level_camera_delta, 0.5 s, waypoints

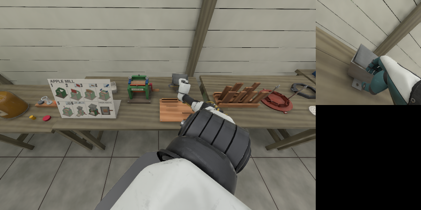R 204 667 736, 6 93 36, 15 -36 92, 35, tips 15 21 124, 21 72 125, 4 72 125, -13 72 122, -28 75 109. Base. Head -50 51. Camera 1495, 0 79 62, 100 -1 0

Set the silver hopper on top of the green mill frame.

R500500500500500500487t500507500i500491500m500493500r500490500l500491500 E500500
